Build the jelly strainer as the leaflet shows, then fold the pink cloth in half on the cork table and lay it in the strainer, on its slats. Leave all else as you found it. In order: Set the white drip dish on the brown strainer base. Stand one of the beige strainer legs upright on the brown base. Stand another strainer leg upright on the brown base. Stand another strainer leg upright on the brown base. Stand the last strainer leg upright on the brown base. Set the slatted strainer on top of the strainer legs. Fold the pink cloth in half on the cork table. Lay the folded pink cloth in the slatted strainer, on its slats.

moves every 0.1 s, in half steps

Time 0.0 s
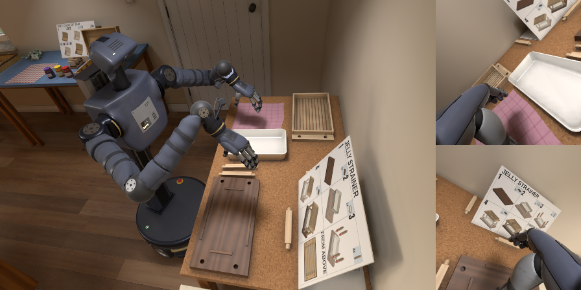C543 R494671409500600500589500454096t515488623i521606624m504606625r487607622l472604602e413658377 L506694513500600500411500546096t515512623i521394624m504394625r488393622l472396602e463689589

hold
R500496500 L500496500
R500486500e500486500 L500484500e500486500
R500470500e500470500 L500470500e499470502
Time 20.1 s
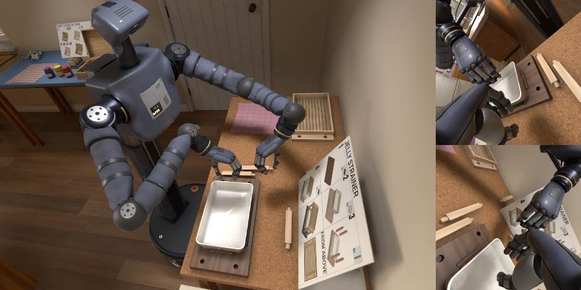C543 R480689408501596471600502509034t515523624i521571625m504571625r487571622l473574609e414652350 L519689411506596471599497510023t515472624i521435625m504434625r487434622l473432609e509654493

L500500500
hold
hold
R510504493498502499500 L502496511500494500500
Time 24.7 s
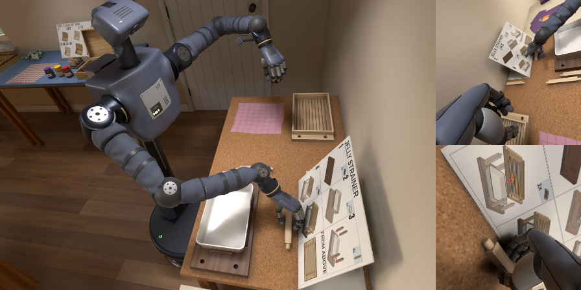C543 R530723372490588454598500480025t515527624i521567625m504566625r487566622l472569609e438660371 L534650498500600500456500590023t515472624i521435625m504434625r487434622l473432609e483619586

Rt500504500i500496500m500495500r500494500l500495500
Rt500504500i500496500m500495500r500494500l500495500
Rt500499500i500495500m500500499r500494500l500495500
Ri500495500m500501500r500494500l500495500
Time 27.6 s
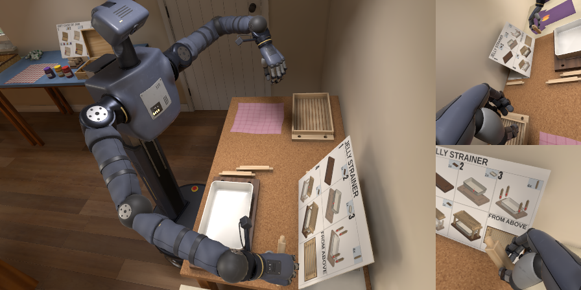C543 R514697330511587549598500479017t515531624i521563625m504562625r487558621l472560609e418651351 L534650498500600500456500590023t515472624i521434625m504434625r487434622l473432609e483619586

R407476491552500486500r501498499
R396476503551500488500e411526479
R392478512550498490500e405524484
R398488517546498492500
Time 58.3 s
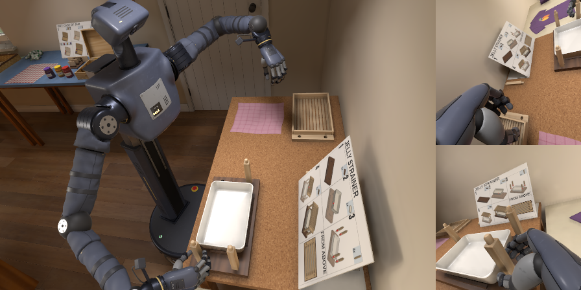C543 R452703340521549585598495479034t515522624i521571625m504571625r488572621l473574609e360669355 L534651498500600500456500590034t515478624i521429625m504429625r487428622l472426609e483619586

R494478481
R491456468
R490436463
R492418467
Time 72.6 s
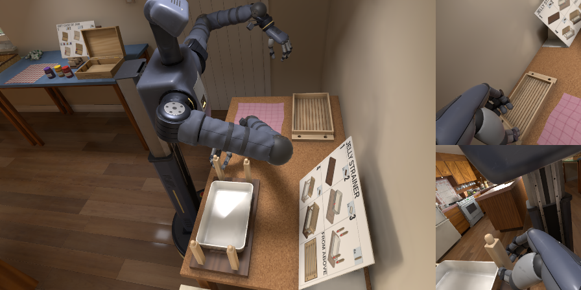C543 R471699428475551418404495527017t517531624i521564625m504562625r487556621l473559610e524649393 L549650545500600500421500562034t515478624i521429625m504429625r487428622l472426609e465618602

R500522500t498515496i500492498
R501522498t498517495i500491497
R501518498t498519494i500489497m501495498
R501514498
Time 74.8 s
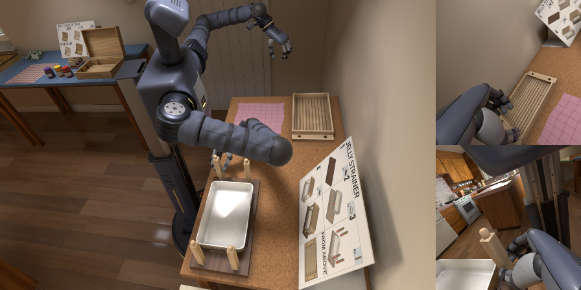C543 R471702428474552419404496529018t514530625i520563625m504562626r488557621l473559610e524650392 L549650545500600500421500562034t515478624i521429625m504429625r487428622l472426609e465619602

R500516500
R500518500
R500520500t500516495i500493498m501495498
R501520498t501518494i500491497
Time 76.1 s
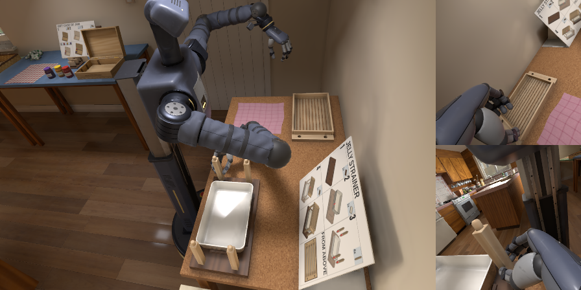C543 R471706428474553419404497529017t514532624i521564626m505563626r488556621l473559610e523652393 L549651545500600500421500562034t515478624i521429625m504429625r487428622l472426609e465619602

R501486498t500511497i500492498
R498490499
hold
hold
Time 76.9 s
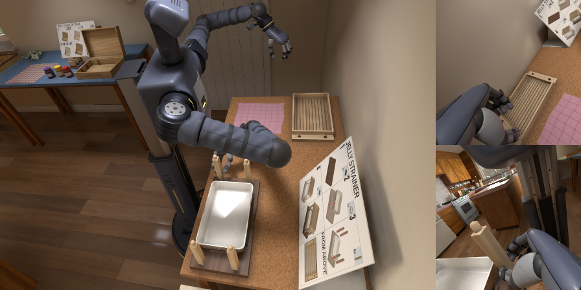C543 R471705428472551419405498531017t514531625i521563626m504563626r488556621l473559610e523651392 L549650545500600500421500562034t515478624i521429625m504429625r487428622l472426609e465619602

R503510502491508498500t502513496m500494498
R502516501492508497500
R500518500e499504504
R500518500e498504506
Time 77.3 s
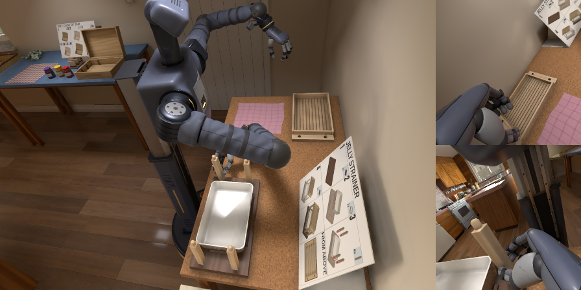C543 R471708429469548418406500535017t517531625i521564626m504563626r488555621l473559610e522653393 L549650545500600500421500562034t515478624i521429625m504429625r487428622l472426609e465619602

R503520500t500513496e496508505
R501522498t499515495i500491497e496510502
R501518498t499517494i500489496m500493497e498508503
R501514498t498517494
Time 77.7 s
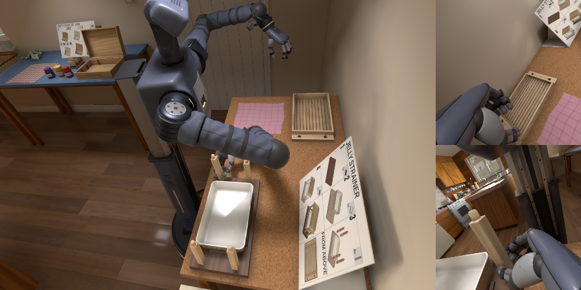C543 R471711429469548418406501535017t517532624i521564625m504563626r488556621l473559610e522654394 L549651545500600500421500562034t515478624i521429625m504429625r487428622l472426609e465618602

hold
hold
hold
hold
R500498500
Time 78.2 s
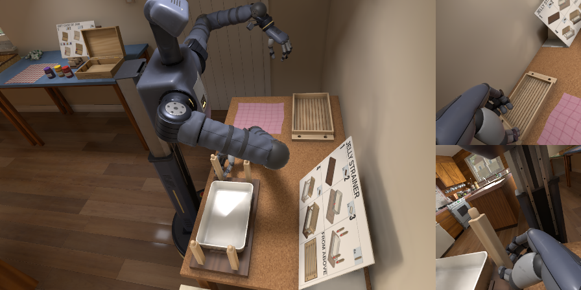C543 R471712429469548418406501535016t517532624i521564625m504563626r488556621l473559610e522655394 L549650545500600500421500562034t515478624i521429625m504429625r487428622l472426609e465618602

R500496500500500503500
R501494498502500504500t497514496i499491498
R501496498504500508500t498511497i499492498m501494498
R501498498504500511500
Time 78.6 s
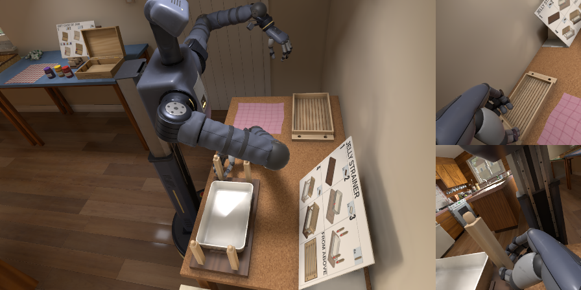C543 R471711429468548418406497535017t514531624i521563625m504563626r488556621l473559610e521655393 L549650545500600500421500562034t515478624i521429625m504429625r487428622l472426609e465618602

R501500498503500510500t500513496i500493498
R501500498502500507500t501513496i500494498m500494498
hold
hold
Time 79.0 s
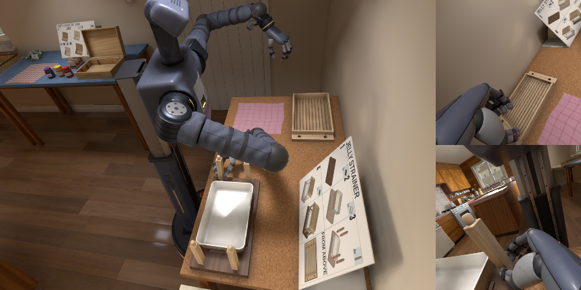C543 R471711428465548419407491535017t514531624i521563625m504563626r488556621l473559610e521656392 L549650545500600500421500562034t515478624i521429625m504429625r487428622l472426609e465618602

R498500499498500499500
R498500499496500495500
R497498500496500489500
R497498500494500488500
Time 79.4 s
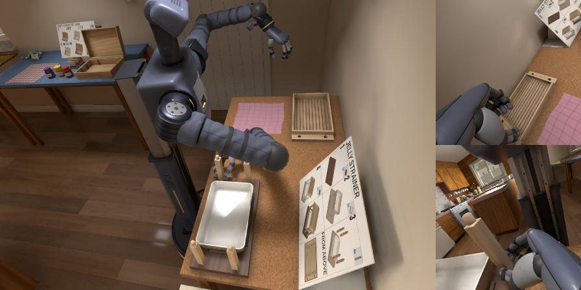C543 R471711428467548418407496535017t514531624i521563625m504563626r488556621l473559610e521655393 L549650545500600500421500562034t515478624i521429625m504429625r487428622l472426609e465618602

R498498499494500491500
R498498499498500493500t502513496
hold
hold
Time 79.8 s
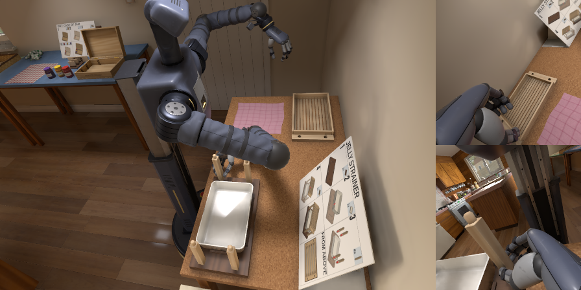C543 R471711428470547417406501535017t515531624i521564625m504563626r488556621l473559610e522654393 L549650545500600500421500562034t515478624i521429625m504429625r487428622l472426609e465618602

R500502500
R500504500
R498506499
R498506499
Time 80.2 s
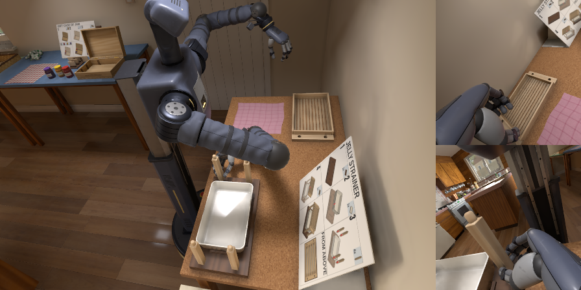C543 R471711428469547417406501535017t515531624i521564625m504563626r488556621l473559610e521655393 L549650545500600500421500562034t515478624i521429625m504429625r487428622l472426609e465618602

R500508500
R500508500
R500506500
R500506500
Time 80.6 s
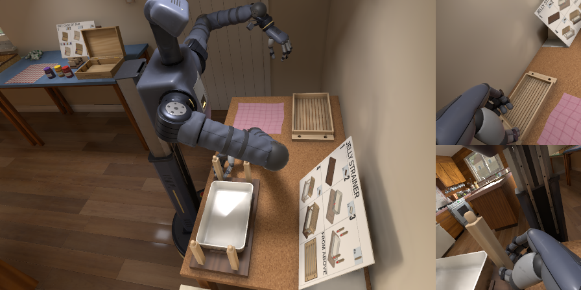C543 R471713428469547417406501535017t515531624i521564625m504563626r488556621l473559610e521656393 L549650545500600500421500562034t515478624i521429625m504429625r487428622l472426609e465618602

hold
hold
Rt501512497i500493498m500493497
hold
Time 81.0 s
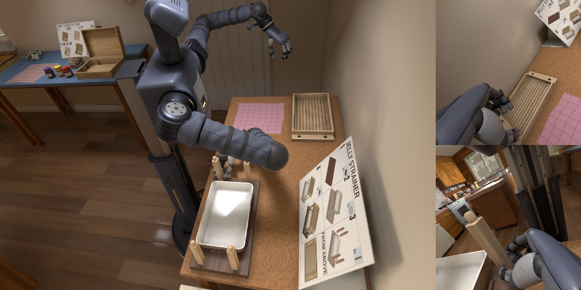C543 R471713428469547417406501535017t515531624i521564625m504563626r488555621l473559610e521656393 L549650545500600500421500562034t515478624i521429625m504429625r487428622l472426609e465618602

Rt501509498i500495499m500495498
R500500500498500499500t500503499i500498500m500499500
Rt500499500i500501500m500501500r500501500l500501500
Rt500498500i500502500m500502500r500502500l500503500
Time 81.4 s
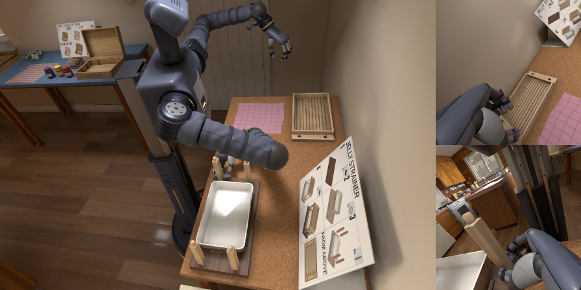C543 R471713428470547417406502535020t515530625i521564626m504564626r488555621l473560610e521656394 L549651545500600500421500562034t515478624i521429625m504429625r487428622l472426609e465618602

Rt500497500i500504500m500504500r500504500l500504500
Rt500496500i500505500m500505500r500505500l500505500
Rt500496500i500503500r500508500l501509500
Rr500509501l500509500
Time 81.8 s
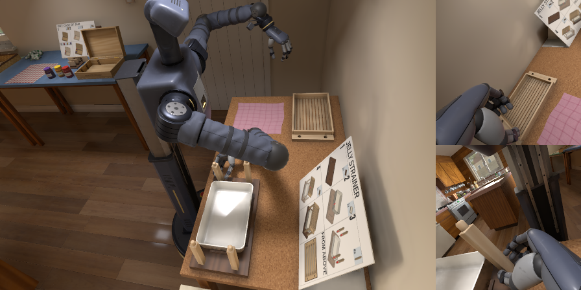C543 R471713428470547417406502535029t515526625i521569626m504569626r488561620l473566610e521656394 L549650545500600500421500562034t515478624i521429625m504429625r487428622l472426609e465618602

Rr500512501
Rm500500499r499512501
Rr499511501
hold
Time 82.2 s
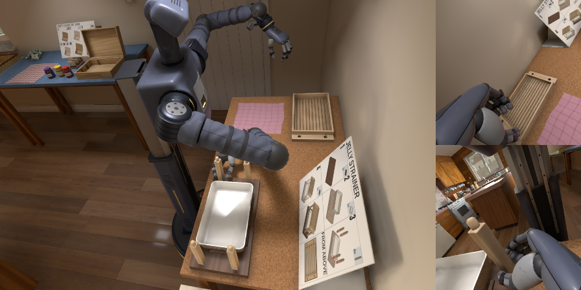C543 R471713428470547417406502535030t515524625i521569626m504569625r488573621l472572610e521656394 L549650545500600500421500562034t515478624i521429625m504429625r487428622l472426609e465618602

hold
R500492500r499502501
R500482500e507486498
R498470499r500496500e510478497
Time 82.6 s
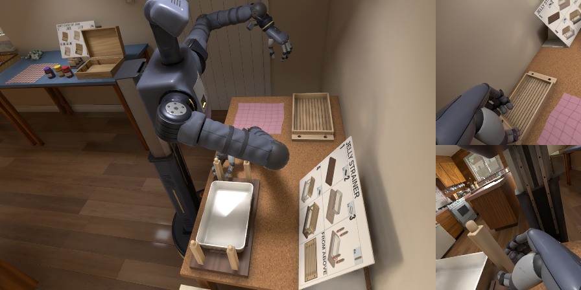C543 R471711428470547417406502535030t515524625i521569626m504569625r487576622l472572610e522654393 L549651545500600500421500562034t515478624i521429625m504429625r487428622l472426609e465618602

R498462499r500494500
R500466500
R500476500
R500488500
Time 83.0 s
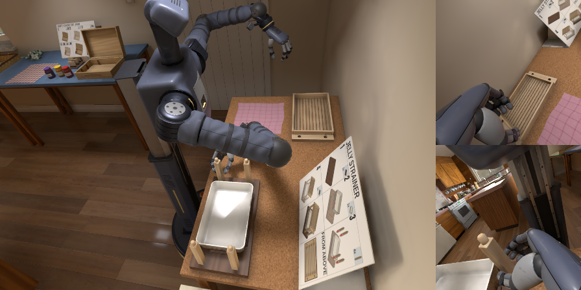C543 R471704428470547417406502535030t515524625i521569626m504569625r487570622l472572610e523650392 L549650545500600500421500562034t515478624i521429625m504429625r487428622l472426609e465618602

R500496500
hold
hold
hold
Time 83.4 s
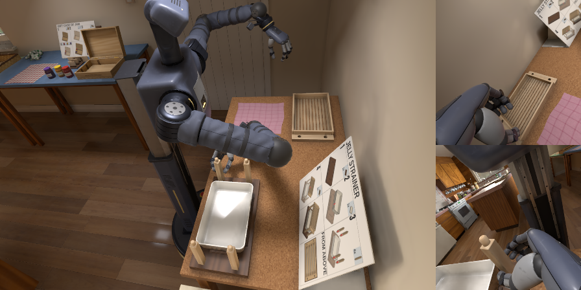C543 R471704428470547417406502535030t515524625i521569626m504569625r487570622l472572610e523650392 L549651545500600500421500562034t515478624i521429625m504429625r487428622l472426609e465618602

hold
Rt500502500i500498500m500499500r500497500l500499500
Rt500505500i500495500m500496500r500494500l500495500
Rt500505500i500494500r500494500
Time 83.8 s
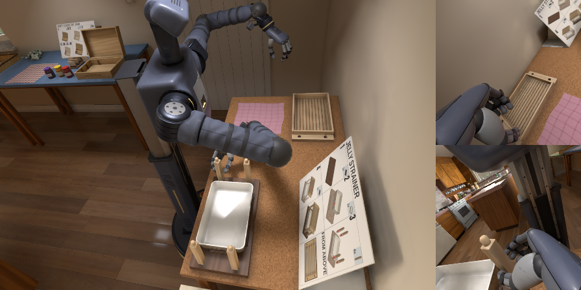C543 R471704428470547417406502535027t515526625i521567626m504568625r487567622l472571610e523650392 L549651545500600500421500562034t515478624i521429625m504429625r487428622l472426609e465618602

Rt500505500i500494500m500496500r500494499l500495500
Rt500505500i500494500m500495500r500494499l500494500
Rt500500499i500499499r500494500l500494500
Rt500499499i500500499m500495500l500494500
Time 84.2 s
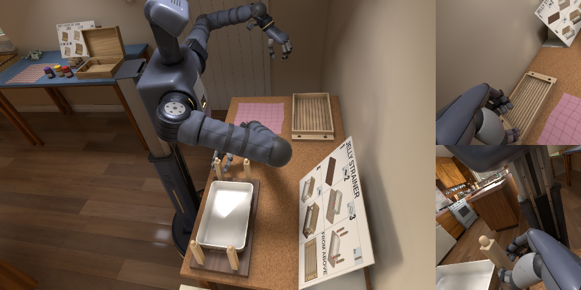C543 R471704428470547417406502535020t515528625i521563626m504563625r487560621l472563610e523650392 L549650545500600500421500562034t515478624i521429625m504429625r487428622l472426609e465618602

Rt501508498i500494499m500500499r500497500l500495500
Rt502517496i500490498m500499499
Rt502524493i499487496m500497498
Rm500495498r501496499
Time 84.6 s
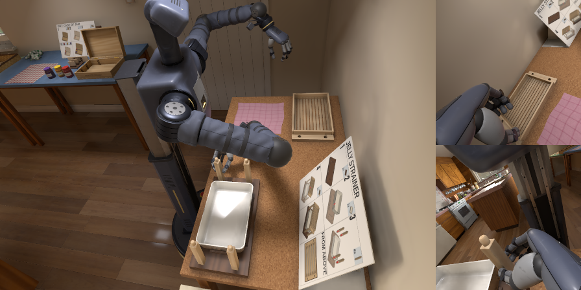C543 R471704428470547417406502535017t515530624i521562626m504563625r487558622l472558610e523650392 L549650545500600500421500562034t515478624i521429625m504429625r487428622l472426609e465618602

Rt502521493
Rr501495498
hold
hold
R498500499500492500500
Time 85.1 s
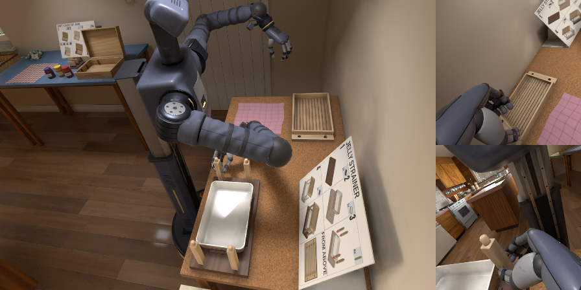C543 R471704428470547417406502535017t515530624i521562626m504563625r487558622l472558610e523650392 L549650545500600500421500562034t515478624i521429625m504429625r487428622l472426609e465618602

R498500499500484500500
R497502500500478500500
R497502500500478500500
R497504500500486500500
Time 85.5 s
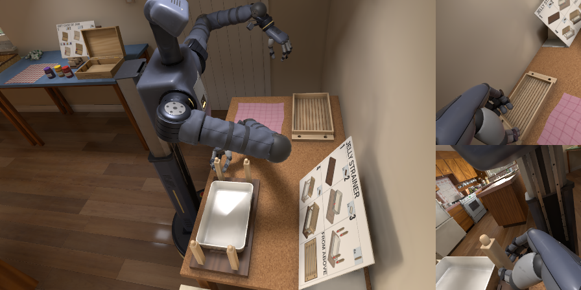C543 R470704428482547414402501522017t515530624i521562626m504563625r487558622l472558610e524651398 L549651545500600500421500562034t515478624i521429625m504429625r487428622l472426609e465618602

R498506499
R500506497501498498500
R501506498
Rt499521493i500487496m501497499
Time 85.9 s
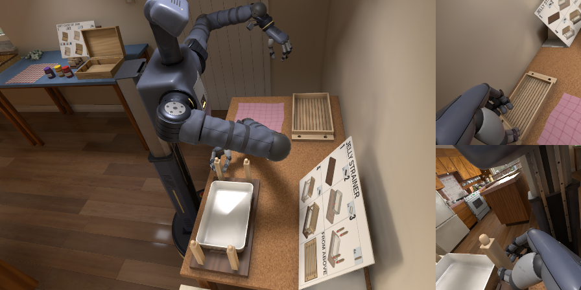C543 R470704428484547413402501519017t516530624i521562626m504562625r487558622l472558610e524652400 L549651545500600500421500562034t515478624i521429625m504429625r487428622l472426609e465618602

hold
Rt499516495i500490497m500498499r500497499
Rt500505499i499497499m499499500r500499500
Rt500499500i499501500m499501500r500501500l500501500
Rt500498500i499502500m500502500r500502500l500503500
